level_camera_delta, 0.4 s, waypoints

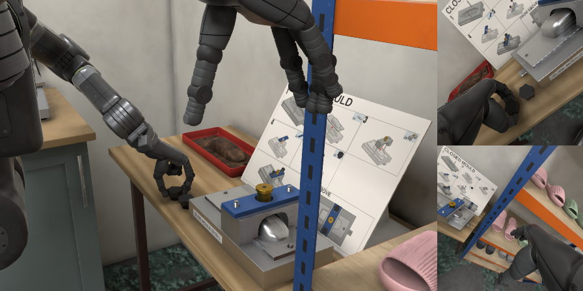R 31 117 399, 0 100 0, 92 0 40, 96, tips 15 -12 123, 21 106 124, 4 106 125, -13 107 122, -28 104 102. L -112 501 968, 0 100 0, -91 0 -41, 29, tips 15 -25 124, 24 -69 125, 6 -69 125, -9 -40 63, -21 -39 56. Base. Camera 524, 0 37 93, 100 1 0

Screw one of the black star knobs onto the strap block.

R499500500500500500500 L521444487500500500485t505463485i497521493m500518493r500500496l500499497 B500500500
